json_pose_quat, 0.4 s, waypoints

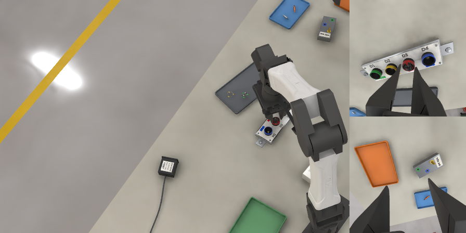R 398 -294 117, -2 5 -100, -3 100 5, 75. L 338 129 35, 13 -9 -99, 52 86 -2, 26. Camera -99 792 1516, 40 -29 -87, -75 -65 -13
{"right": {"position": [0.398, -0.294, 0.117], "rotation": [0.009, 0.017, -1.000, -0.024], "gripper": 0.075}, "left": {"position": [0.338, 0.129, 0.035], "rotation": [0.074, 0.267, 0.960, -0.029], "gripper": 0.026}}

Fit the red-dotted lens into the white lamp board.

{"left": {"position": [0.337, 0.131, 0.040], "rotation": [0.070, 0.266, 0.961, -0.028]}}
